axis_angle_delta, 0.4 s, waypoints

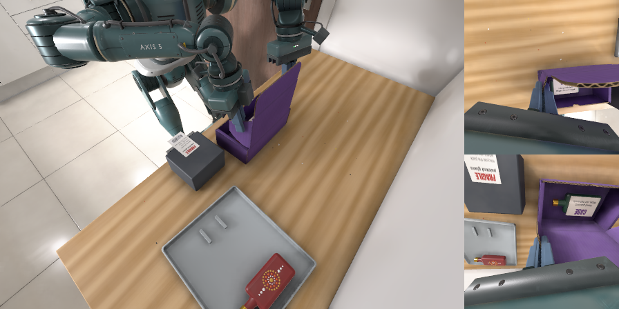R 581 -145 151, 24 11 -96, -43 90 0, 2. L 551 65 153, 26 -5 -96, -17 -99 0, 2. Base. Camera 836 -390 545, -43 36 -83, 65 76 -1

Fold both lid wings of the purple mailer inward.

right position: -0.3 0.8 -0.1; rotation: 0.01 -0.02 -1.00 17.2; gripper: 0.0
left position: -0.1 -0.8 0.0; rotation: 0.00 -0.04 1.00 17.2; gripper: 0.0
base: 0.0 0.0 0.0
